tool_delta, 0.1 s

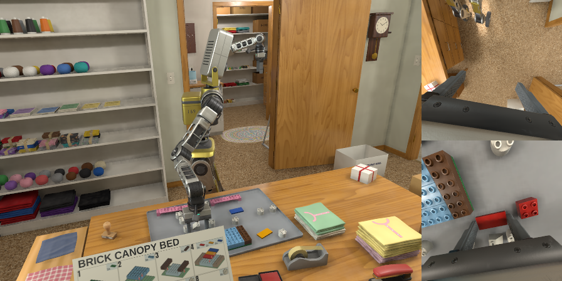R -88 773 958, 0 100 0, -97 0 -25, 63. L 326 228 1939, 0 100 0, -1 0 100, 110. Base. Camera 795, -2 35 94, 100 4 0

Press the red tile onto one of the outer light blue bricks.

R501499483500500500491 B500500500
